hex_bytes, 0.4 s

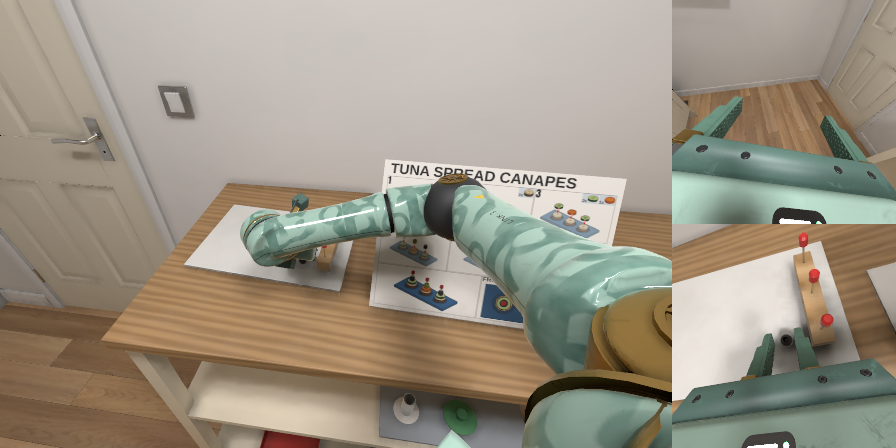R -80 479 522, 14 73 66, 98 0 -21, 28. L -588 212 -267, -81 43 40, 49 12 86, 110. Base. Head -38 38. Camera 536, 0 61 79, 100 0 0

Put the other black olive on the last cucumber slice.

758808917800800800BE4800800800800800800000800800800800800
